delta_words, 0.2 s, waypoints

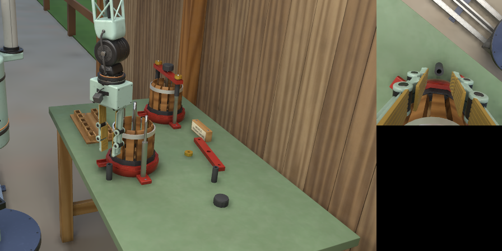R -206 701 1352, 0 100 1, -84 -1 55, 44. Base. Camera 832, 4 40 91, 100 -9 0

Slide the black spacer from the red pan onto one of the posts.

R down 29 tipnear 1 tipright 1 B501500500
